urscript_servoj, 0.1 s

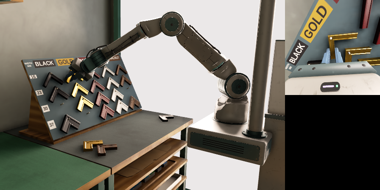R joints -40 42 -15 81 -85 19 -28, 769 310 260, 88 3 -47, -31 -71 -63, 15. Torso joints 510. Camera -277 1203 449, 55 -81 -20, -82 -57 1
servoj([-0.6998, 0.7362, -0.2603, 1.4147, -1.4784, 0.3237, -0.4805])
rq_move(221)
set_torso([0.510])

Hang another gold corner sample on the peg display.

servoj([-0.7014, 0.7352, -0.2625, 1.4176, -1.4817, 0.3227, -0.4763])
rq_move(255)
